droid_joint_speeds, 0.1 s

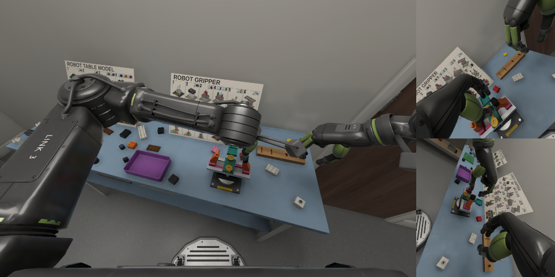R joints 80 95 -71 128 107 -61 -19, 343 -307 1042, 1 -1 -100, 64 77 0, 25, tips 15 27 124, 24 67 125, 7 67 125, -10 40 66, -22 39 59. L joints 95 6 -89 114 58 -83 84, 372 -122 1028, 0 -2 -100, -89 46 -1, 25, tips 15 -27 125, 24 -67 125, 6 -67 125, -10 -41 65, -21 -39 59. Torso joints 437. Base. Head 0 49. Camera 100 -4 1403, 66 0 -75, 0 -100 0

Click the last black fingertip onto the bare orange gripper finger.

[0.01, 0.00, 0.02, -0.01, 0.02, -0.02, 0.00, 0.74, 0.000, 0.000, 0.000, 0.000, 0.000, 0.000, 0.000, 0.000, 0.000, 0.000, 0.000, 0.000, 0.000, 0.000, 0.000, 0.19, 0.60, -0.03, 0.45, 0.16, -0.17, 0.33, 0.74, 0.000, 0.000, 0.000, 0.000, 0.000, 0.000, 0.000, 0.000, 0.000, 0.000, 0.000, 0.000, 0.000, 0.000, 0.000, -0.008, 0.000, 0.000, 0.00, 0.00, 0.00]
